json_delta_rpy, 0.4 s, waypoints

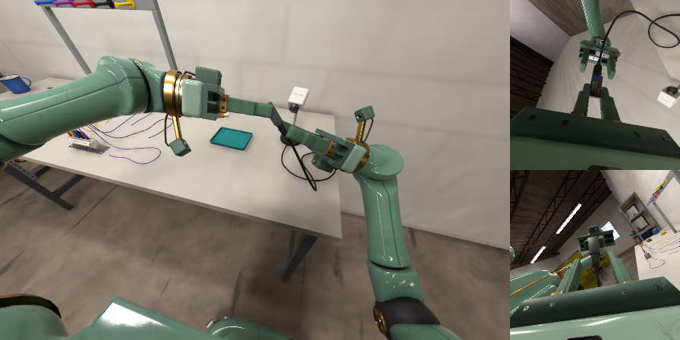R 463 32 1078, -18 91 38, 85 34 -40, 50. L 461 82 1112, 28 -94 -18, 85 33 -41, 19. Camera 192 22 1260, 65 18 -74, 27 -96 0

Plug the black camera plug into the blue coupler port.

{"right": {"position": {"x": 27.0, "y": -64.5, "z": 6.6}, "rotation": {"roll": -0.9, "pitch": -0.7, "yaw": 0.0}}, "left": {"position": {"x": -0.1, "y": -0.1, "z": -0.2}, "grip": 0.00}}
